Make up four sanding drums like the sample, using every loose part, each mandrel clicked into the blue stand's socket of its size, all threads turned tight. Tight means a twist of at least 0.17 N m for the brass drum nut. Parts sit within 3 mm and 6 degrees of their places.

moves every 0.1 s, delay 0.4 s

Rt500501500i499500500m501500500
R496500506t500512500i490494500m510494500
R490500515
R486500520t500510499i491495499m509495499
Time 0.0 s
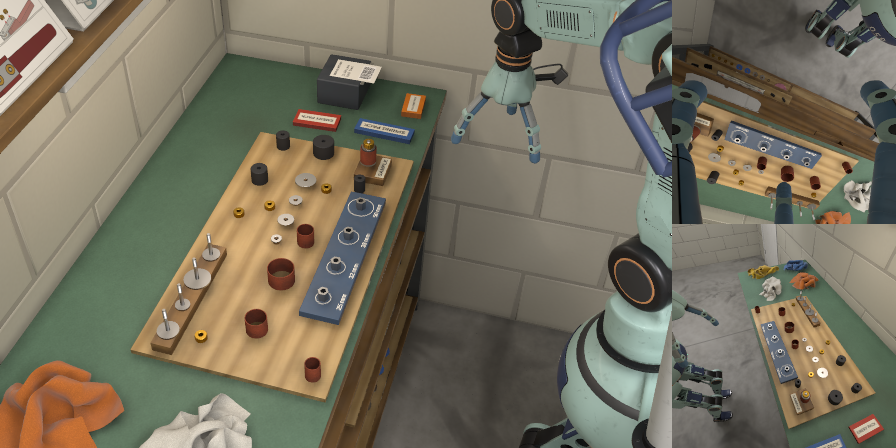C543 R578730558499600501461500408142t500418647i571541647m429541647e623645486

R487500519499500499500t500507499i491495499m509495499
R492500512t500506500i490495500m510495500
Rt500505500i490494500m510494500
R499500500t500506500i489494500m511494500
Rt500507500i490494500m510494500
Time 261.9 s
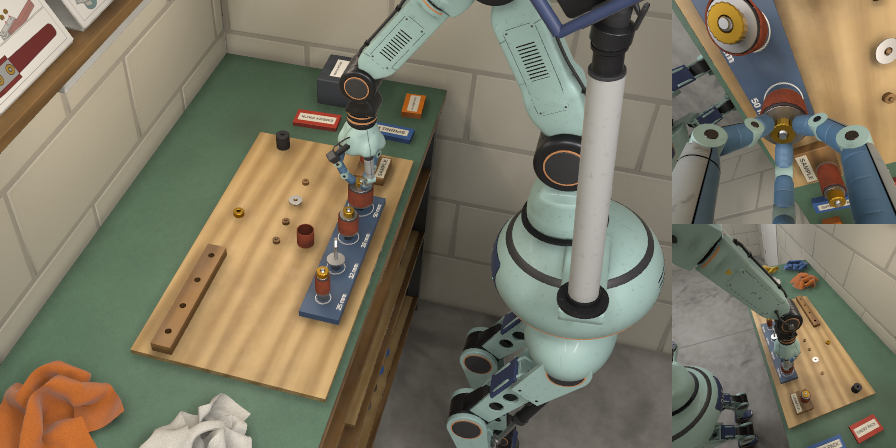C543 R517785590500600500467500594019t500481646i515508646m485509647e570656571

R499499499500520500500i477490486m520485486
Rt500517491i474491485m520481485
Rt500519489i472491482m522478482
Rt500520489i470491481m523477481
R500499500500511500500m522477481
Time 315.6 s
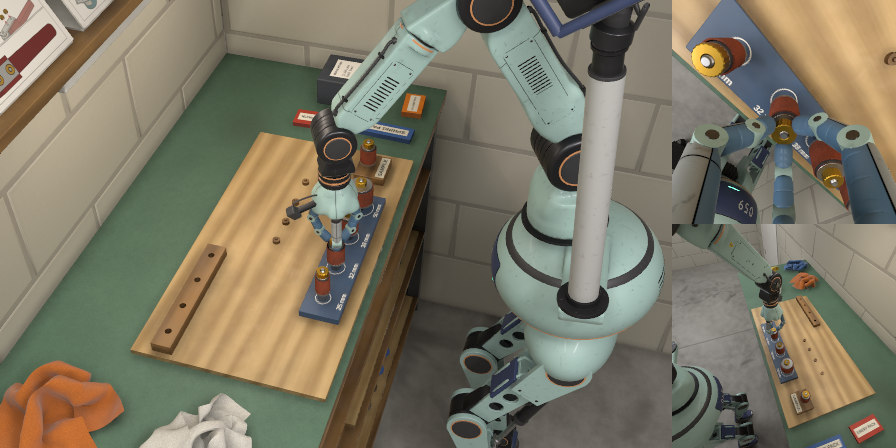C543 R503784546501600500506500600019t500482646i515509646m485509646e562659555

R500500500500542500500t500508496i490494495m510493494
R500499500500520500500i491494495m509493495
Rt500507497
Ri491495496
Rt500508496i491495495
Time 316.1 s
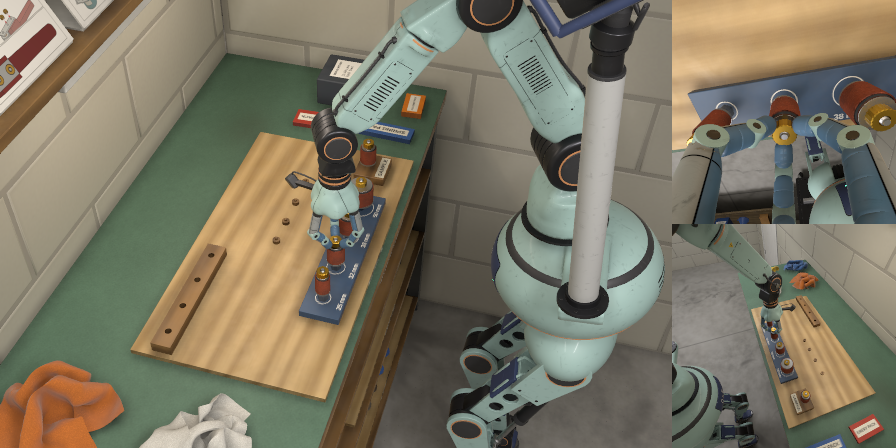C543 R503784546500600499588500548019t500483646i515509646m485509646e562659555

hold
Rt500506498i493496497m507495497
Rt500502499i498499499m502498499
Rt500499500i501500500m499500500
Rt500497500i503501500m497501500
Rt500495500i504502500m496502500
Rt500494500i505503500m494503500
Rm496503500
hold
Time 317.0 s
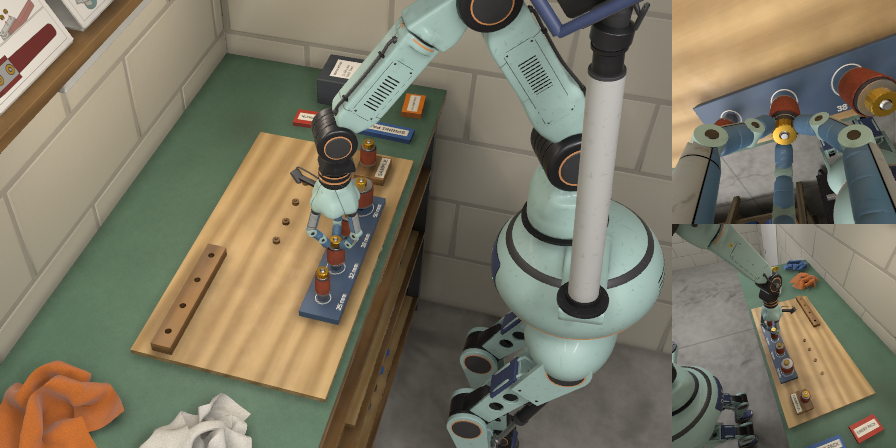C543 R503784546500600499592500539022t500481646i517510646m483509647e562659555

R500500500500497500500
R500500500500477500500
R500500500500456500500
R500500500500447500500
R500500500500445500500
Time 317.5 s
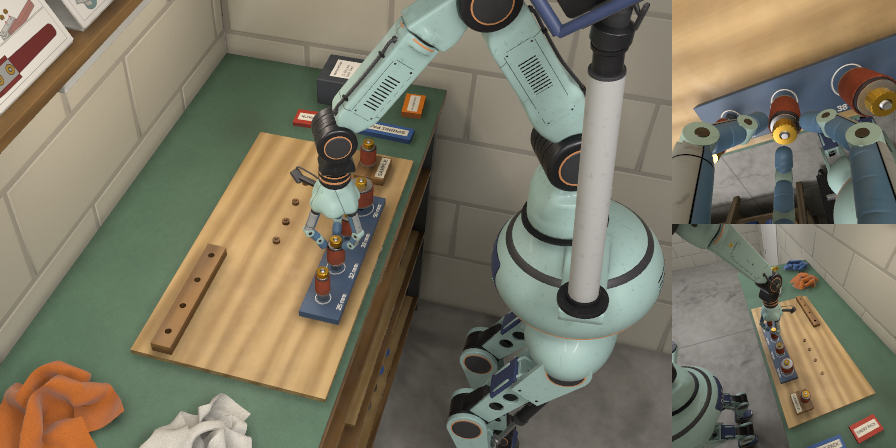C543 R503784546500600499592500539034t500475646i522512646m478513647e563659555

R500500500500445499500
R500500500499447499500
R500500500499445500500
R500500500499445500500
R500500500500446500500
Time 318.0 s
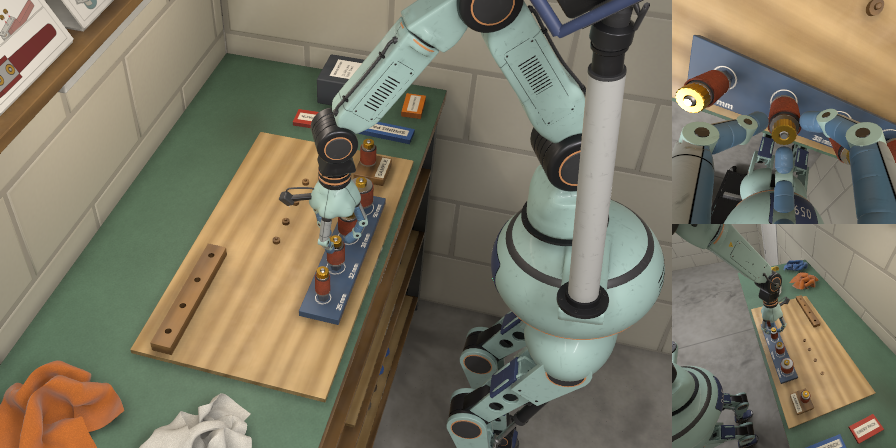C543 R503784546500600500531500595035t500475646i522513646m478513647e563659555

R500500500500445500500
R500500500499445500500
R500500500499445499500
R500500500500445499500
R500500500500446500500
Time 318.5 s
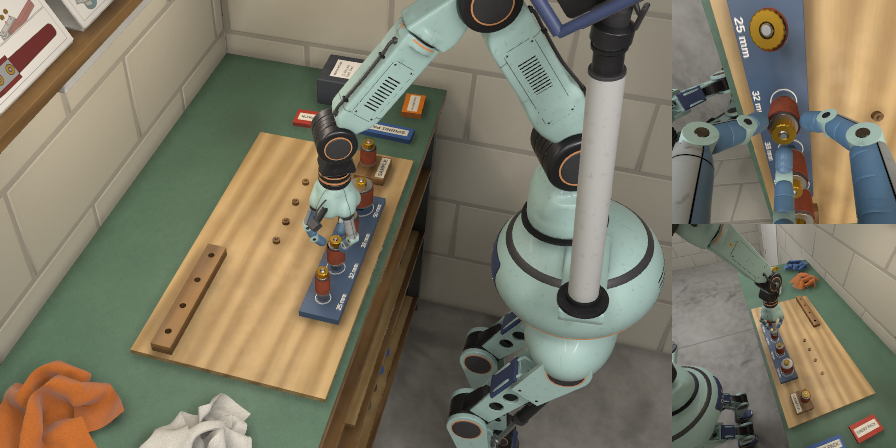C543 R503784546500600501435499576035t500475646i522513646m478513647e562659555

R500500500499447500500
R500500500499446500500
R500501500500445500500
R500500500500445500500
R500500500500446499500
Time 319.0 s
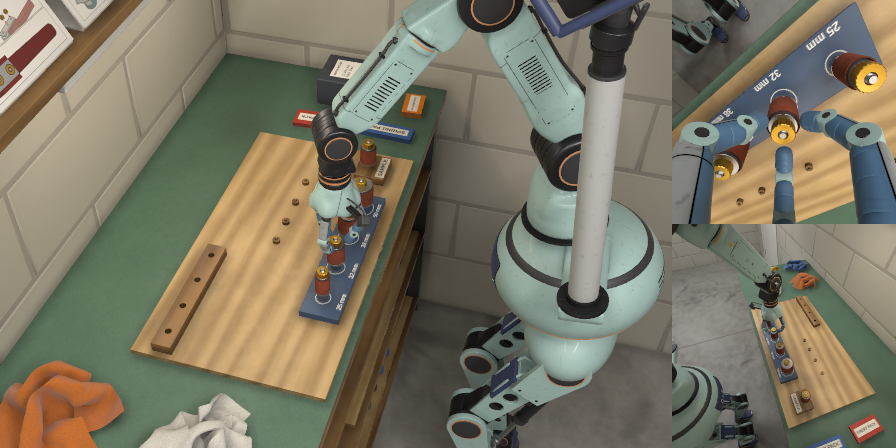C543 R503784546500600500402500482035t500475646i522513646m478513647e563659555

R500500500500445500500
R500500500499445500500
R500500500499446500500
R500500500500446500500
R500500500500444500500
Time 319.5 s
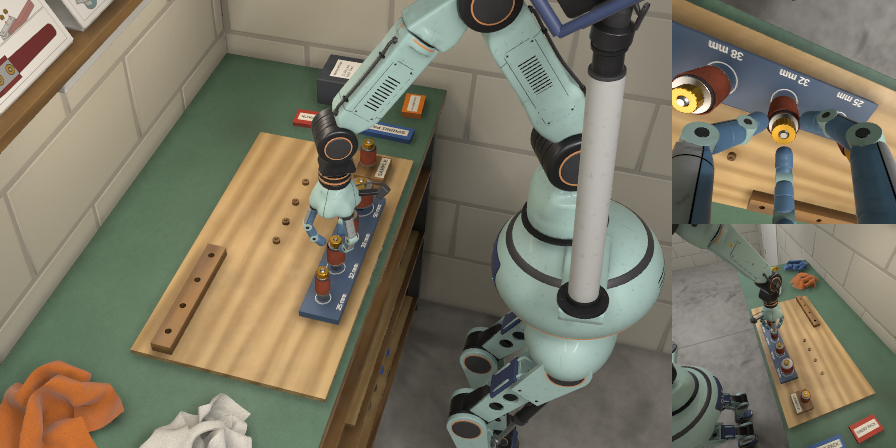C543 R503784546500600500466500406035t500475646i522513646m478513647e563659555

R500500500500444500500
R500500500500449500500
R500500500500468500500
R500500500500489500500
hold
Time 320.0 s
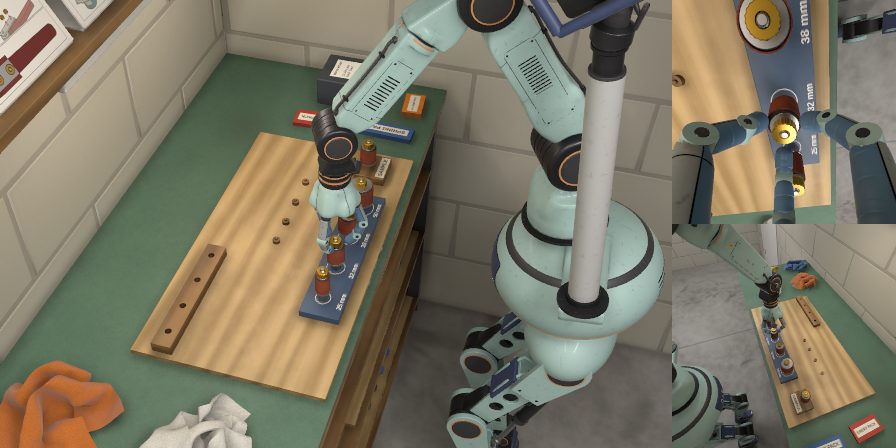C543 R503784546500600500563500422035t500475646i522513646m478513647e563659555

hold
Rt500505500i496498500m504497500
hold
Rt500505500i496498500m504497500
Rt500504500i496498500m505498500
Rt500502499i497498499m503499499
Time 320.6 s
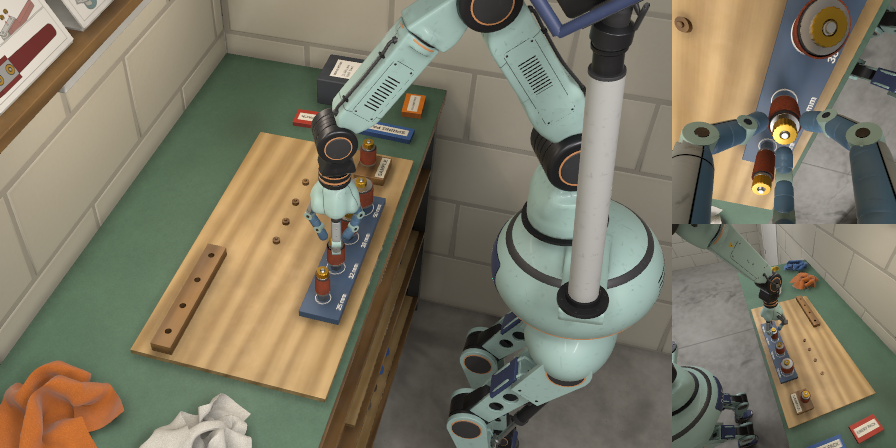C543 R503784546500600500588500452034t500475646i522513646m478513647e563659555

Rt500507497i491495496m509495496
Rt500510495i487492493m513492493
hold
R500499500500504500500t500509496i488493494
R500499500500523500500m512494494
R500500500500543500500
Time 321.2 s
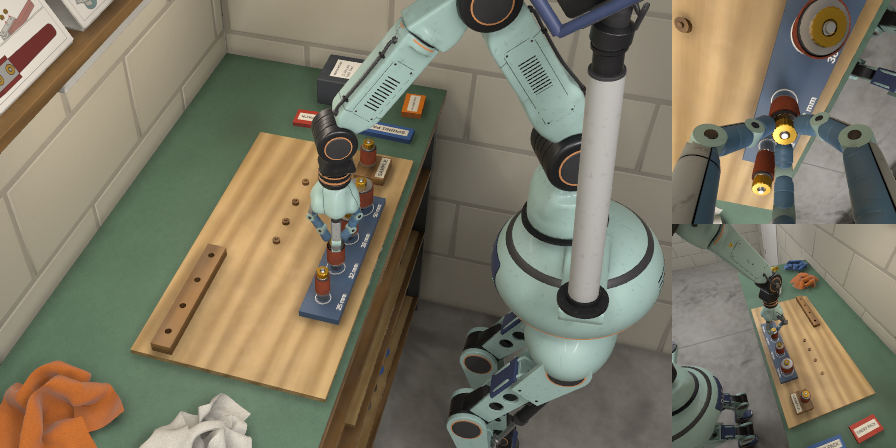C543 R503784546500600500588500452020t500483646i516509646m485509646e563659555

R500500500500553500500t500510496i486493493m512493493
R500499500501555500500t500511495i484493492m513491492
R500499500501555500500t500513494i482492490m515490491
R500500500500555500500
R500499500500556500500
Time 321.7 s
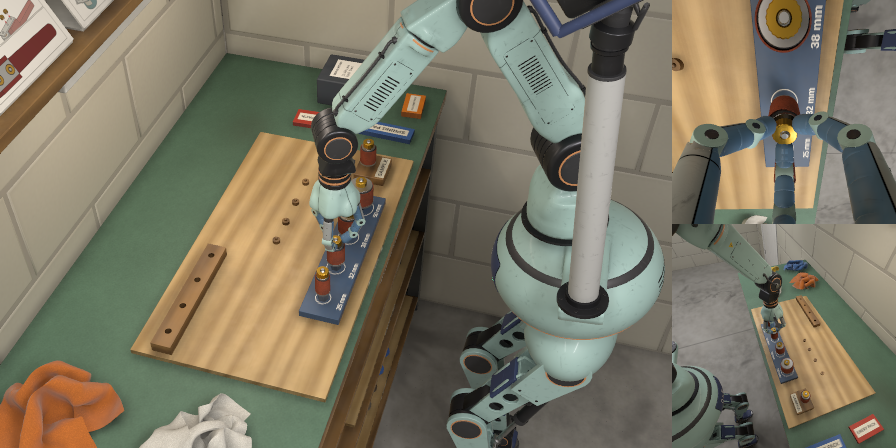C543 R503784546500600500559500419019t500483645i516508646m486509646e562659555

R500499500501555500500i483492491m515491491
R500500499501554500500
R500499499500555500500
R500499500500555501500
R500500500500556501500
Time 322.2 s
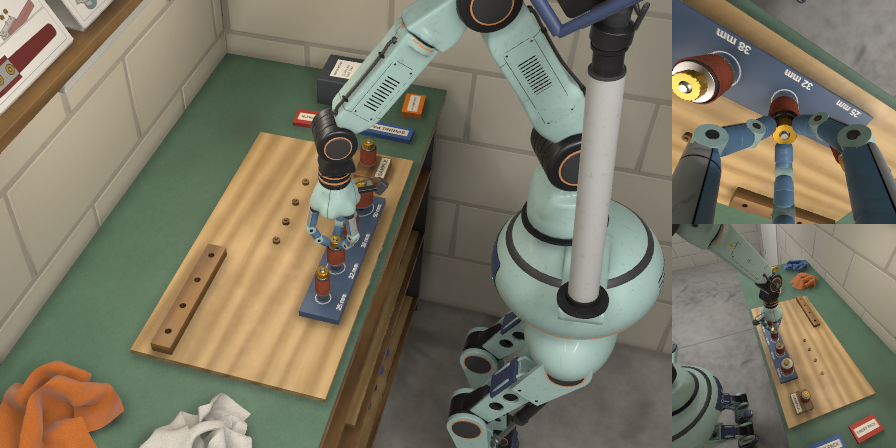C543 R503784546500600500460500408018t500483646i516508646m486508646e562659555

R500499499500556500500
R499499499500555500500t500512495i484493492m514492492
R499500499501554500500
R500500500501555500500
R499499500500555500500i486493492
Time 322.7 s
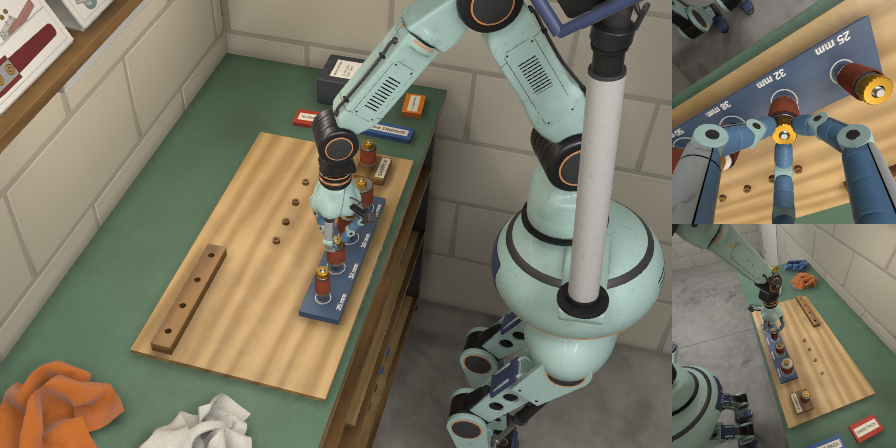C543 R503784546500600500401500488018t500483646i515508646m485508646e562659555

R499499500500554501500t500511495i486493493m514493493
R499500500501555501500t500510495i487494493m513493493
R499500500501555500500
R499500500501555500500t500509495i488494494m512493493
R499500500501554500500
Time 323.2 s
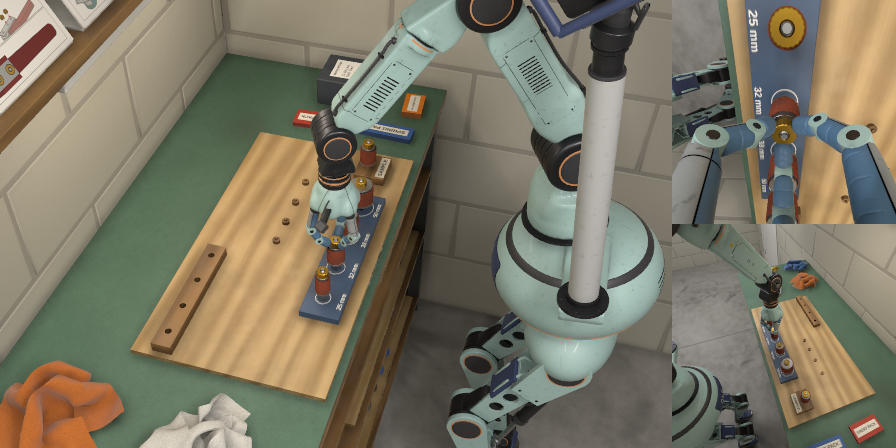C543 R503784546501600500439501579018t500483646i515508646m485508646e562659555

R500499500500554501500t500510495m513493493
R500499500500555501500t500511495i486492492m515492492
R500500500501555500500t500512494i484491491m517491490
R500500500501551500500
R500499500500532500500
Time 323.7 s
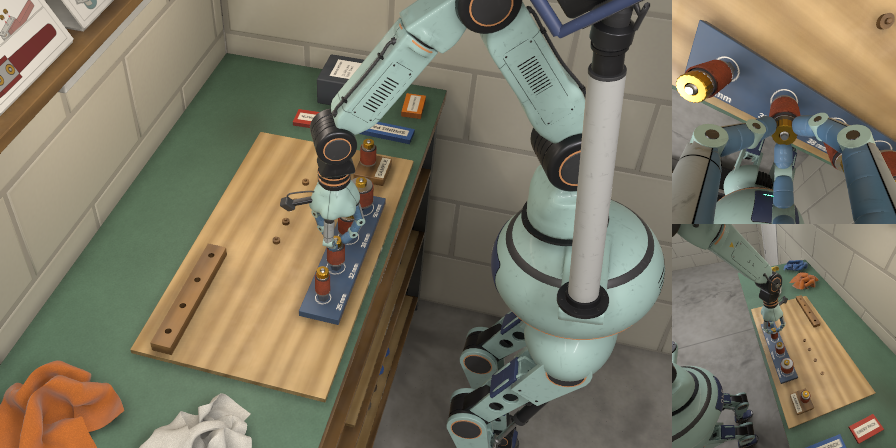C543 R503785546501600500537500593018t500483645i515509646m484508646e562659555

Ri483492491
Rt500513494i483492490
hold
hold
hold
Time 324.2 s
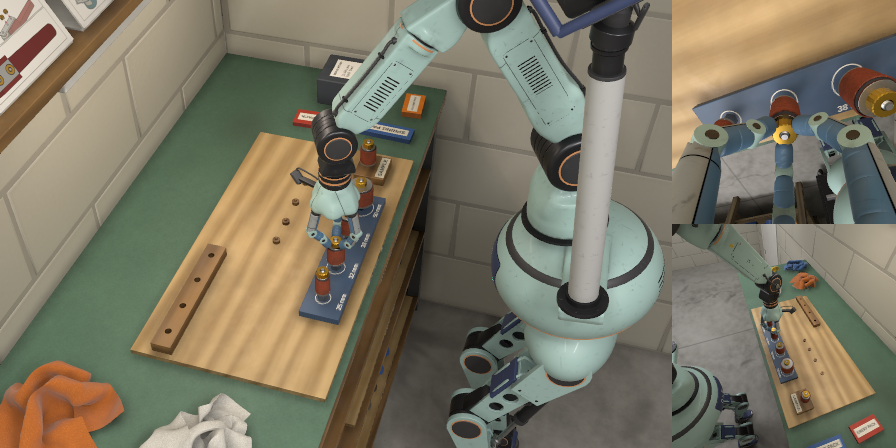C543 R503785546500600500593500538018t500483645i515508646m485509646e562659555

hold
hold
Rt500512494i483492491m515490491
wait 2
Rt500506497i492496496m508495496
Rt500501500i500499500m501500500
Rt500498500i502501500m498501500
R500499500t500496500i503502500m497502500
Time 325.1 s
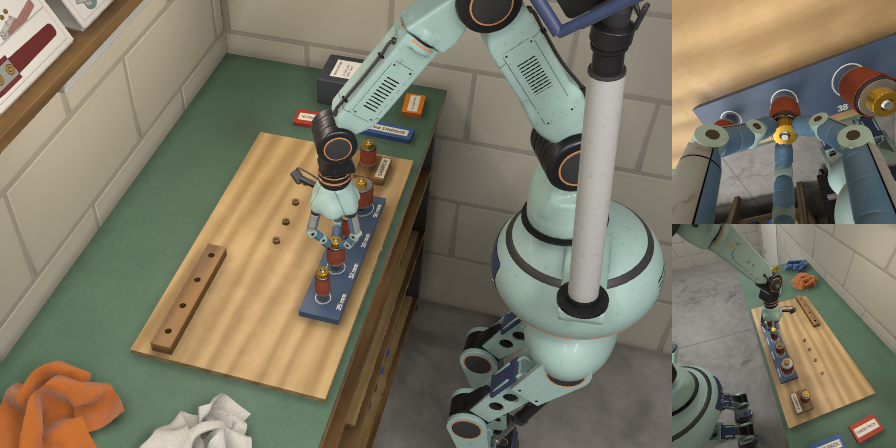C543 R503785546500600500592500538018t500484645i515509646m485508646e562659555

Rt500494500i504503500m495503500
Rt500494500i504503500
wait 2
R500500500500488500500t500499500m499501500
R500500501500466500500t500500501
R500500500500451500500t500500501
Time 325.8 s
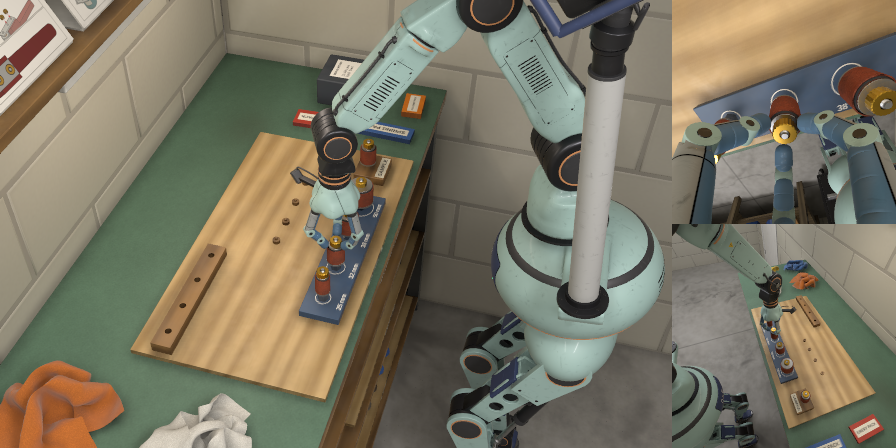C543 R503784545500600500592500538031t500477646i520512646m480511646e562659555

R500500500500445500500
R500500500499445500500
R500500500499444499500
R500500500500444500500
R500500500500446500500
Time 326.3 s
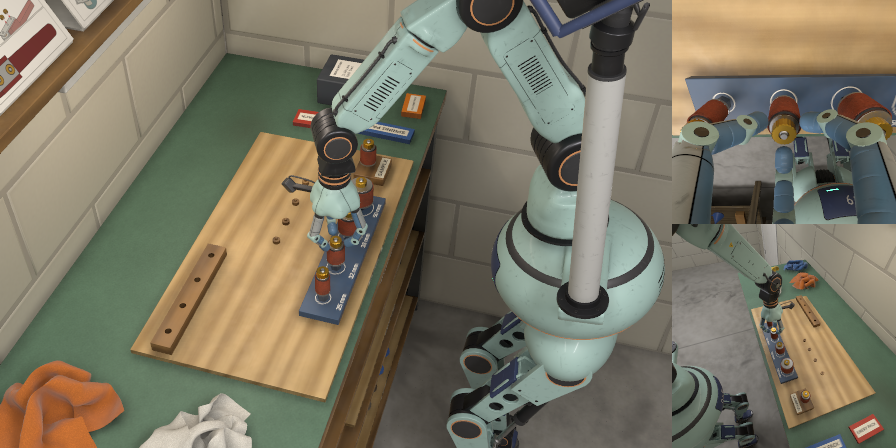C543 R503784546500600500567500574034t500475647i522513646m478513646e562659555

R500500500499445500500
R500500500499445499500
R500500500500444500500
R500500500500444500500
R500500500499445499500
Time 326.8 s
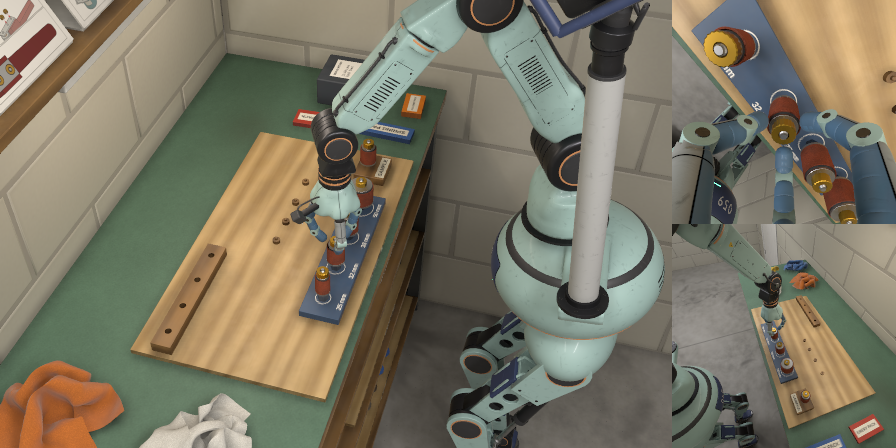C543 R503784546500600501471499596034t500475647i522513646m478513646e562659555

R500500500499445499500
R500500500499444500500
R500500500500445500500
R500500500500446500500
R500500500499445500500
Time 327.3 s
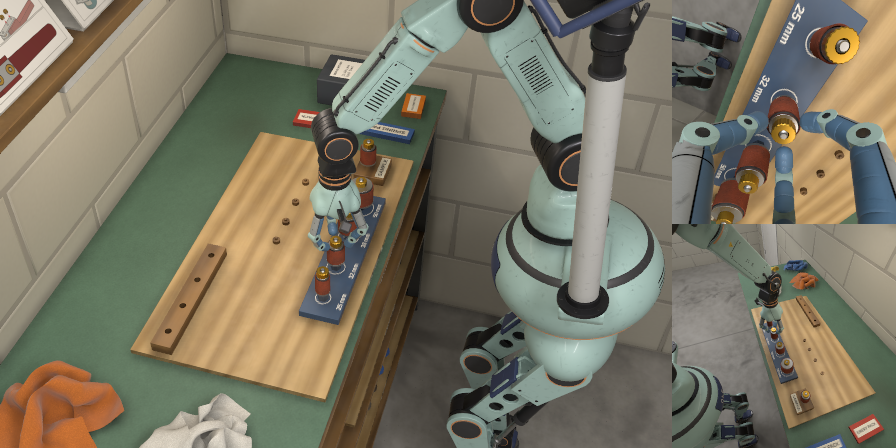C543 R503784546500600500403500523034t500475647i522513646m478513646e562659555

R500500500499444500500
R500500500500445500500
R500500500500445500500
R500500500500445500500
R500500500500444500500
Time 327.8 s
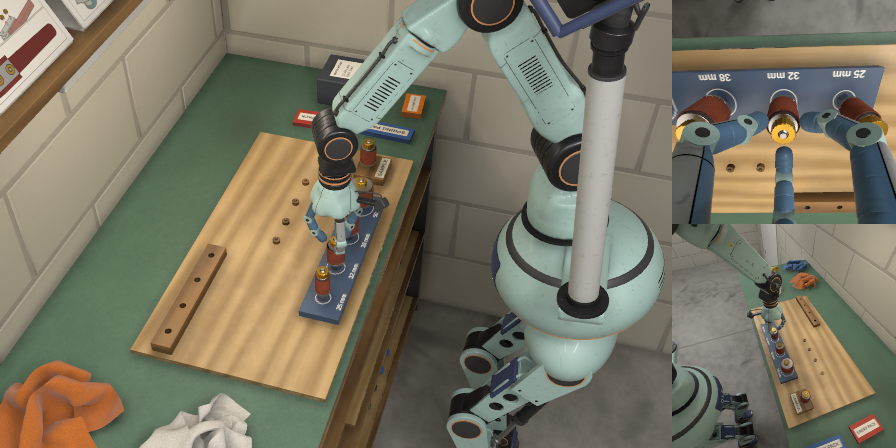C543 R503784546500600500432500427034t500475647i522513646m478513646e563659555

R500500500500445500500
R500499500500445500500
R500499500500444500500
R500500500499444499500
R500500500499445499500
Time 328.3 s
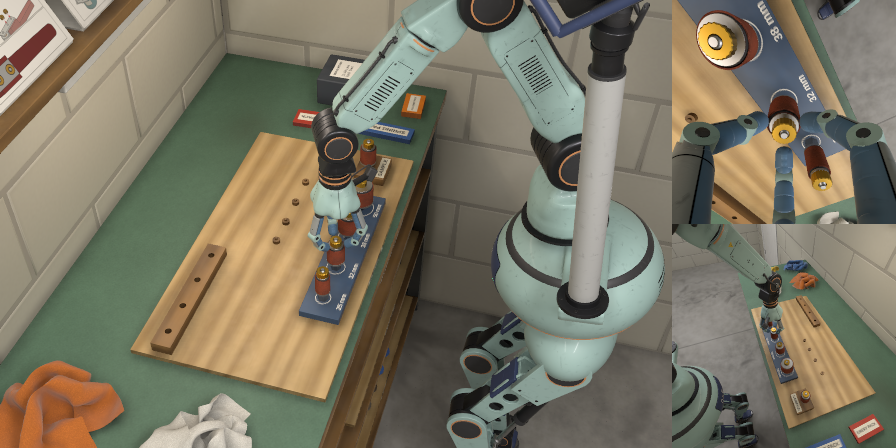C543 R503784546500600500528500404034t500475647i522513646m478513646e563659555

R500500500500458500500
R500500500500480501500
hold
hold
hold
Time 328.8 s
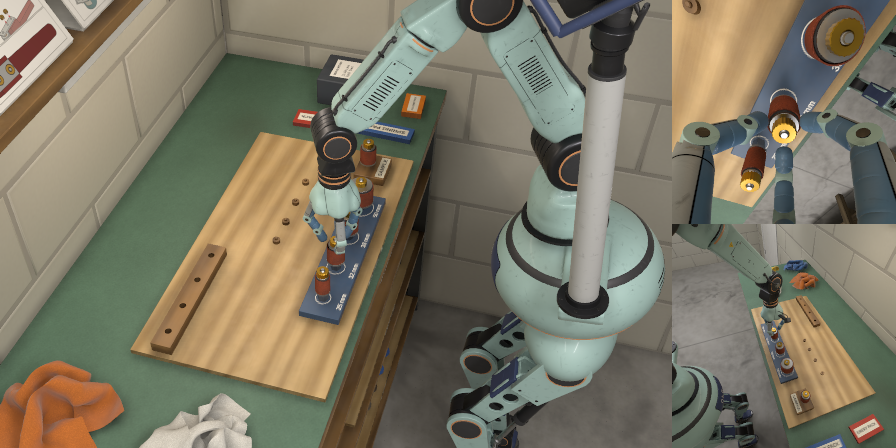C543 R503784546501600500597499477034t500475647i522513646m478513646e562659555

hold
R500501500
hold
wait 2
Rt500505500i492495501m508495501
hold
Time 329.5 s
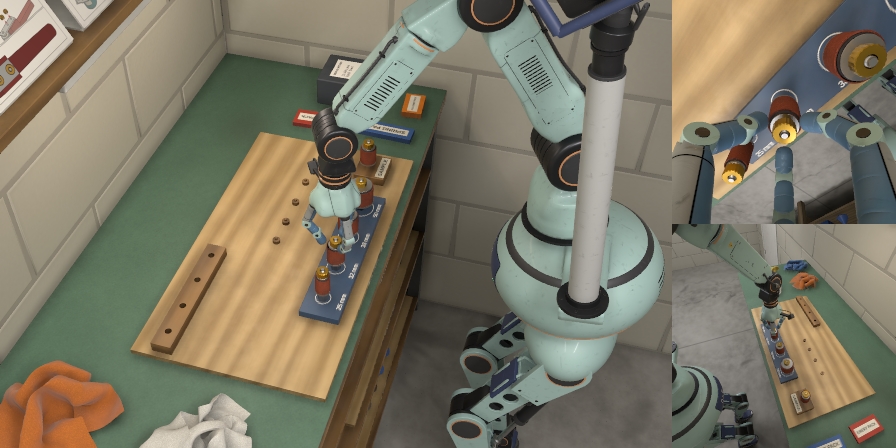C543 R503784546500600500600500494034t500475647i522513646m478513646e563659555

Rt500506500i496497500m505497500
Rt500505500i498499499m503498499
Rt500502498i495497497m506497497
Rt500506496i488493494m512493494
Rt500511494i482489490m518490490
Rt500516492i476487485m524487485
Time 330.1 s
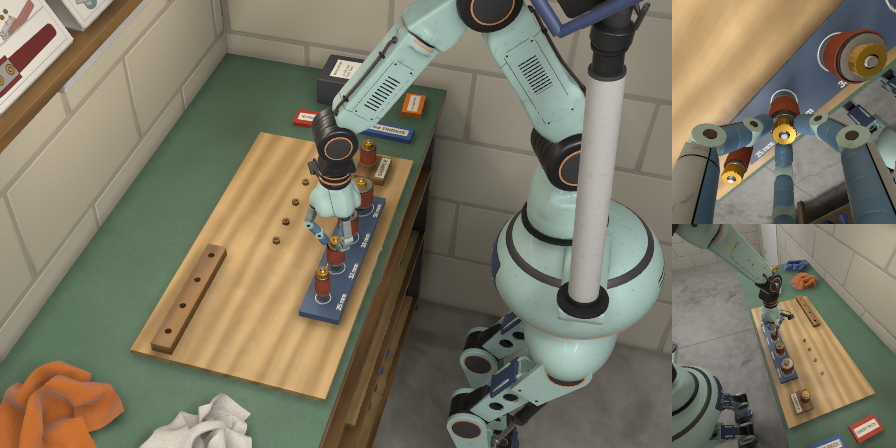C543 R503784546500600500600500494022t500481647i517510647m484509648e562659555

R499499500500511500500t500519490i473485482m527485481
R499499500500531500500
R499499500500545500500t500517491i474486483m526486482
R500499500501550500500i474487483m525486483
R500499500501551500500t500516491
R500499500500551500500
R500499500500550500500
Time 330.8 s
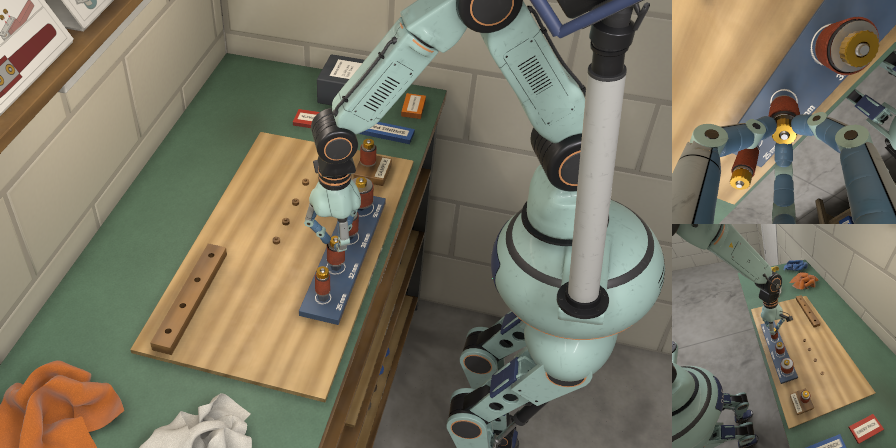C543 R503785546500600500596500473017t500483645i515508646m486508646e562659555

R500499500501550500500
R500499500501551500500
R500499500500550500500
R500499500500551500500
R500499500501551500500
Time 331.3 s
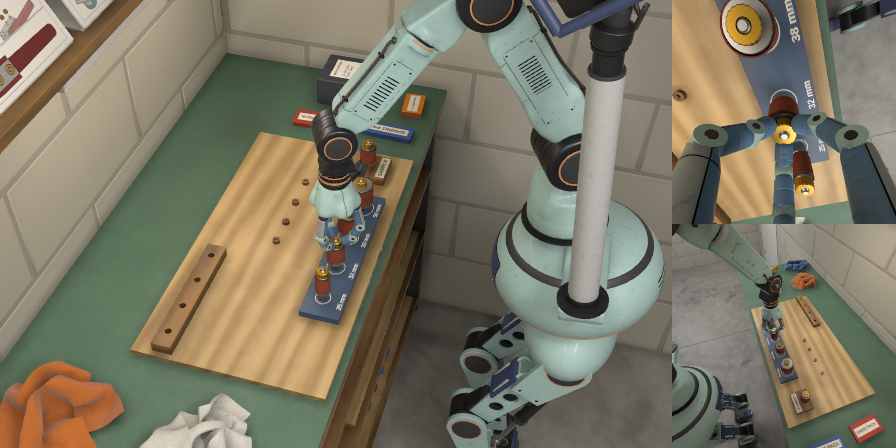C543 R503785546500600500534500406017t500483645i515508646m486508646e562659555

R500499499501550500500
R500499499500550500500
R500499500500551500500
R500499500501551500500
R500499500501550500500
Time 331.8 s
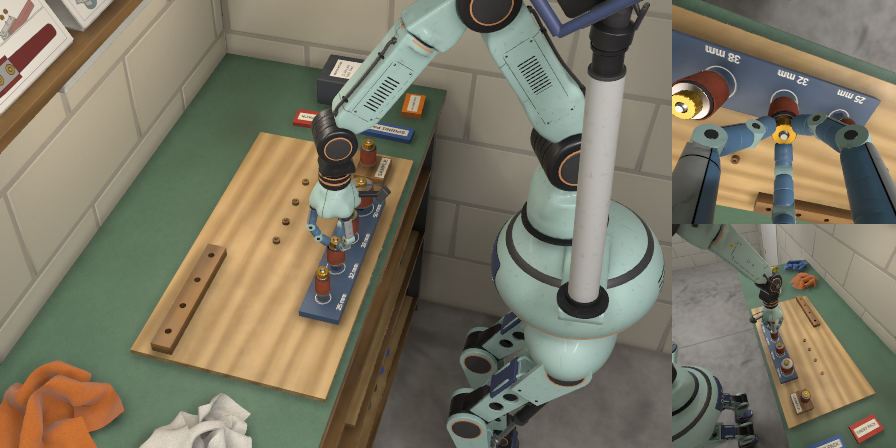C543 R503785546500600500442500418017t500483645i515508646m486508646e562659555

R500499500500551500500
R500499500500550500500
R500499499501550500500
R500499499501551500500i474489484
R500499499500552501500
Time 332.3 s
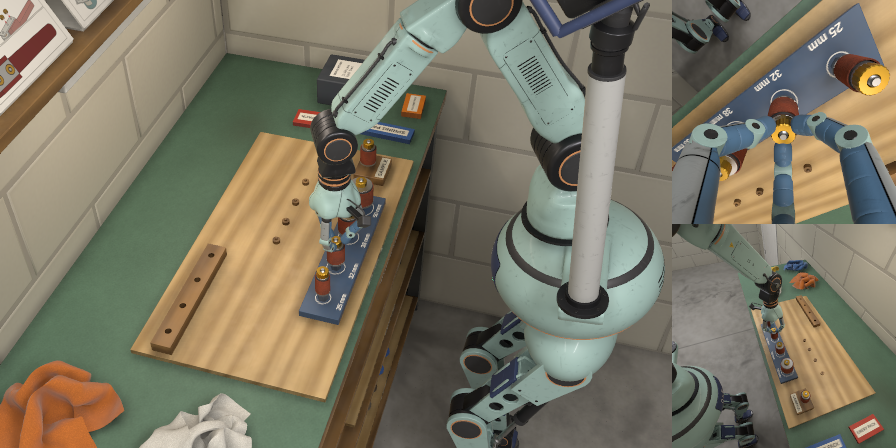C543 R503785546500600500400500499017t500483645i515507646m485507646e562659555

R499499499500539501500
R499499499500518500500i472490483m523483482
Rt500516492i472492483m522480482
hold
R500499500500500500500i472493483m522478482
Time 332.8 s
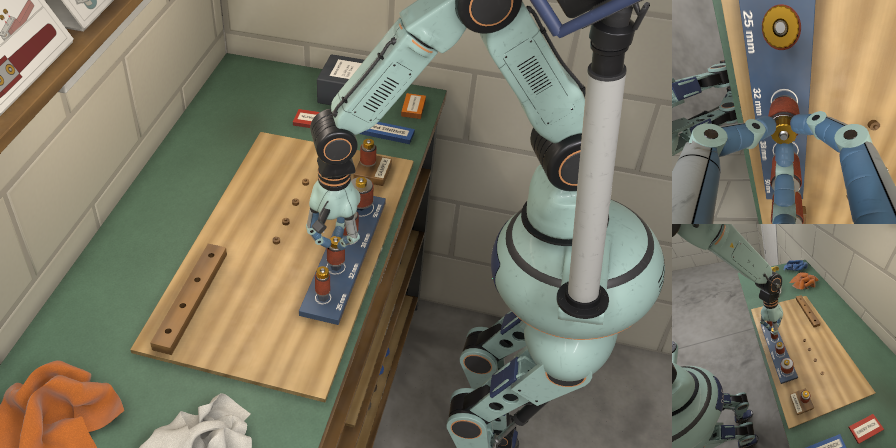C543 R503785546500600500442500582018t500483645i515507646m487510646e562659555

R500499500500511500500
R500499500501531500500i471494483m521478482
R500499500501534500500i471496484m520477482
R500499500500519500500i472499485m519475483
R501499500i472502486m517472483
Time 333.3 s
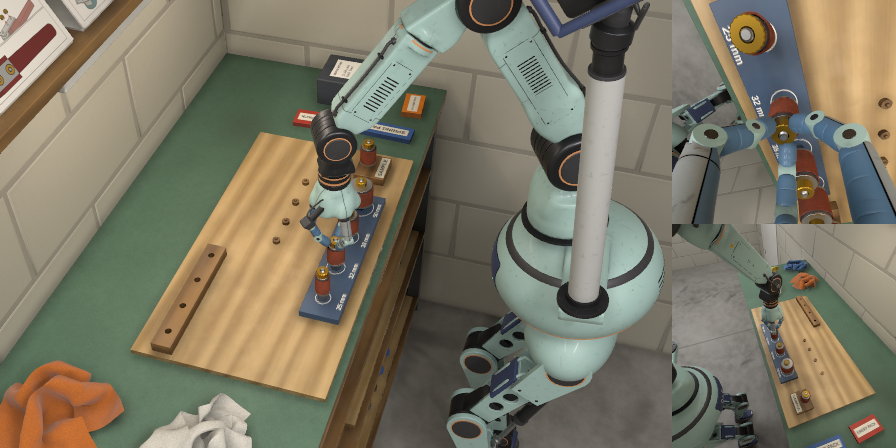C543 R503785546500600500458500591017t500483645i516505646m488511646e562659555

Rt500515493i473503487m515471483
Ri473504487
R501499499500503500500t501514493i474505488m514470484
R502499499500509500500t501514493i474506488m513471484
R502499500500510500500t501514493
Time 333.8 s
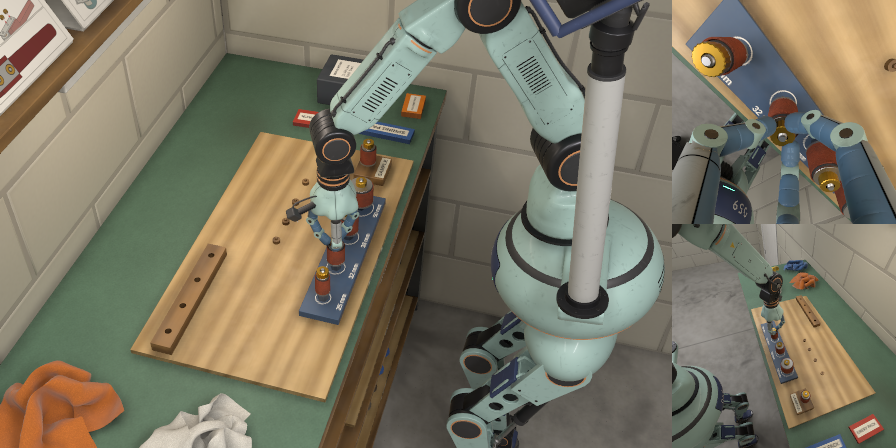C543 R503785546500600500492500600017t500483645i514502645m489514646e562659555

Ri475506489m513472485
hold
hold
Rt500507497i487502495m508485494
Rt500501500i499500500m501500500
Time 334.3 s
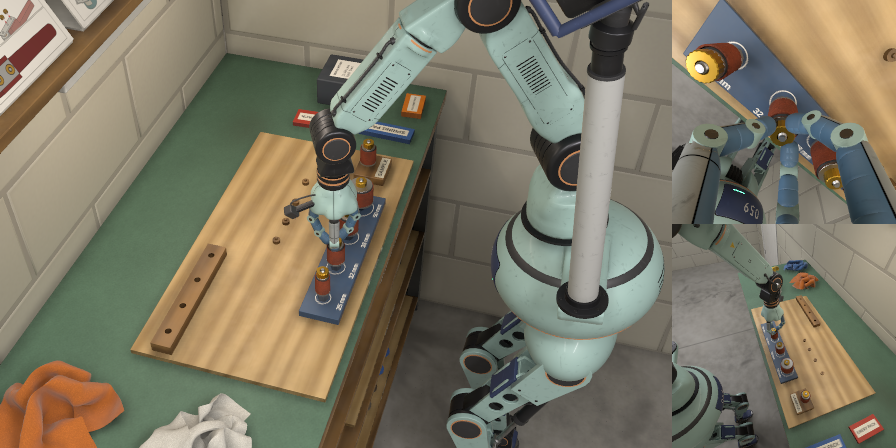C543 R503785546500600500502500600017t500483645i514502645m488513646e562659555

Rt500498500i502501500m498501500
Rt500496500i503503500m496501500
Rt500489500i509509500m488503500
R500500500t500481501i519516500m480506500
Rt500485501i515515500m484504500
Rt500492500i508509500
hold
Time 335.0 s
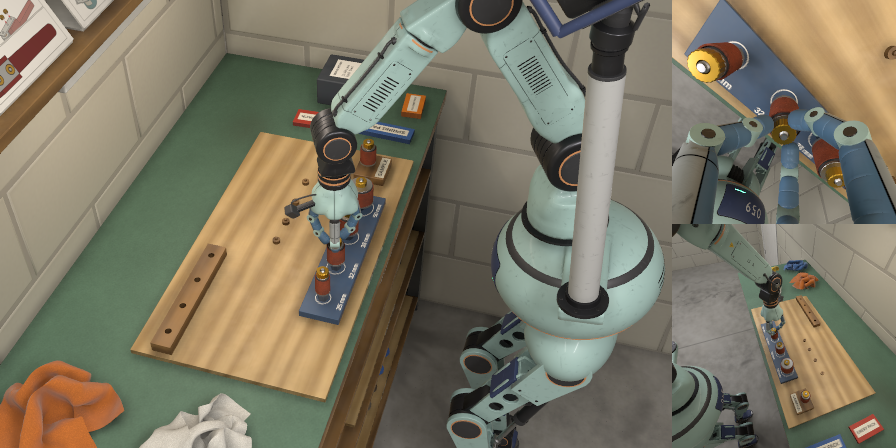C543 R503784546500600500502500600025t500479646i519503646m485515647e562659555

Rm498500500
hold
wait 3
R500494500500499500500
R500485500500497500500
R501476499500486500500
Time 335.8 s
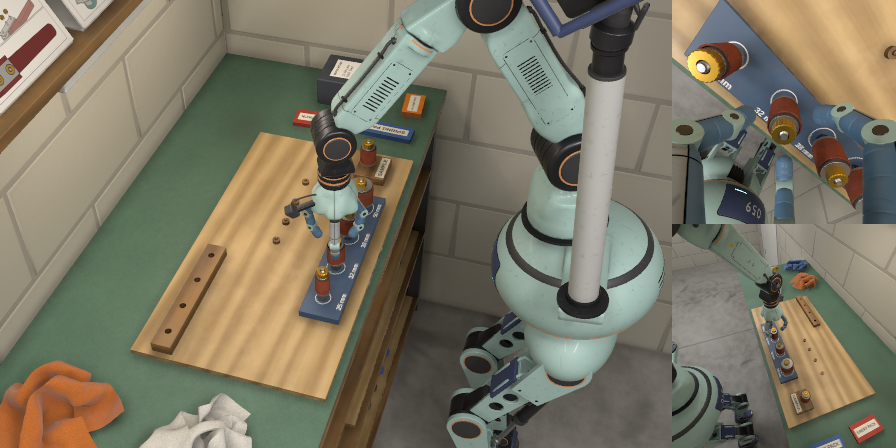C543 R503784546500600500502500600060t500463646i533519646m467519647e562659555

R504471499500469500500
R506470499500457500500
R506472498500453500500
R506475498499452499500
R506476498499452499500
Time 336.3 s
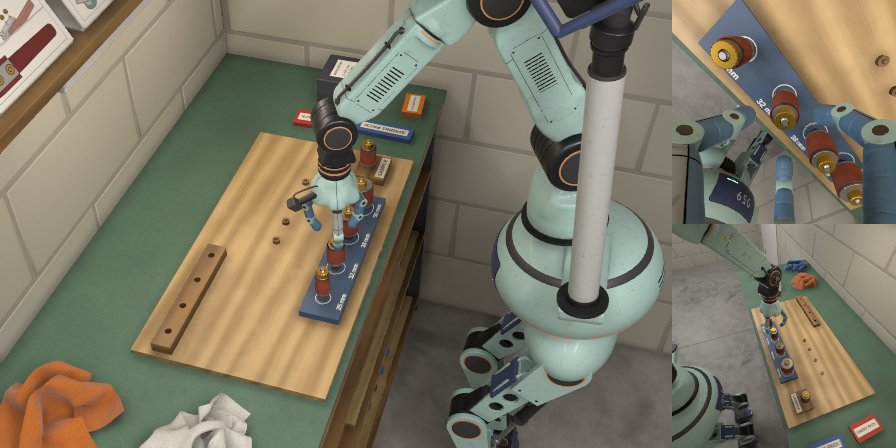C543 R503777545500600500487500599060t500463646i533519646m467519647e566657556

R507475498500453500500
R508473497500454500500
R508475497500460499500
R506481498500471499500
R503487499500483499500
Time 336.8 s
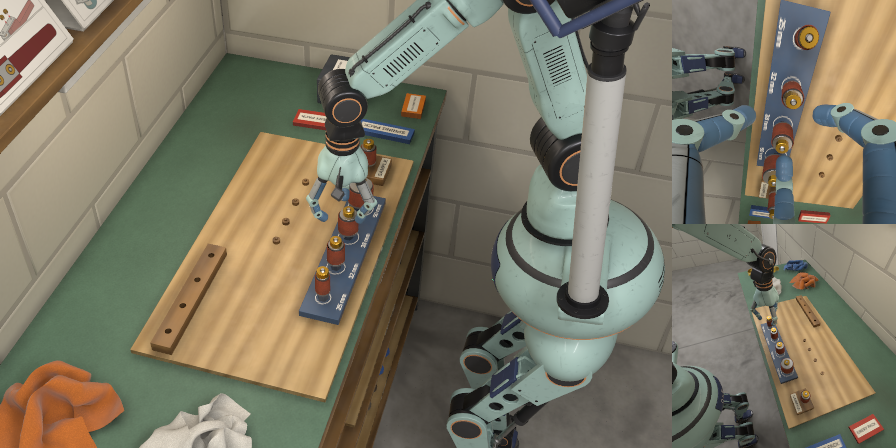C543 R507762544500600500415500552060t500462646i533519646m467519647e577652557

R501494500500493499500
hold
hold
hold
hold
